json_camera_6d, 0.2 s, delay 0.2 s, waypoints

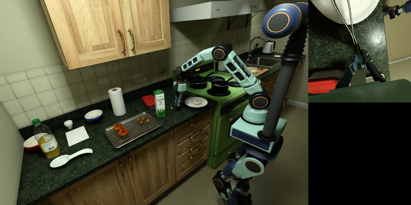R 201 9 1300, -4 92 40, 49 37 -79, 16. Base. Camera 1626, -10 -88 -46
{"arm": {"position": [0.201, 0.009, 1.300], "rotation": [0.871, -0.168, 0.462, 0.491, 0.365, -0.791], "gripper": 0.016}, "base": [0.000, 0.000, 0.000]}

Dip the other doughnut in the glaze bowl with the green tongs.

{"arm": {"position": [0.237, -0.037, 1.304], "rotation": [0.689, -0.273, 0.672, 0.725, 0.253, -0.641], "gripper": 0.013}, "base": [0.000, 0.000, 0.000]}
